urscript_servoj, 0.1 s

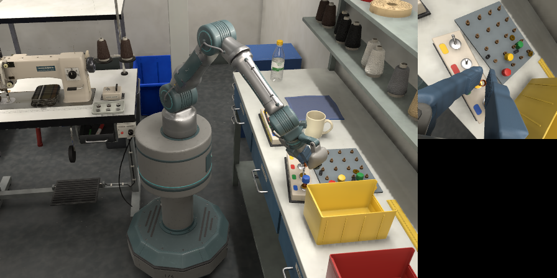R joints 44 31 92 39 57 63, 559 -328 102, 44 31 -84, 73 -66 14, 11. Torso joints 14. Camera 357 -1580 1025, -10 82 -56, 99 12 0
servoj([0.7688, 0.5478, 1.6055, 0.6886, 0.9872, 1.1046])
rq_move(223)
set_torso([0.014])

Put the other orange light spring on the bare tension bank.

servoj([0.7701, 0.5528, 1.5966, 0.6851, 0.9997, 1.1130])
rq_move(230)
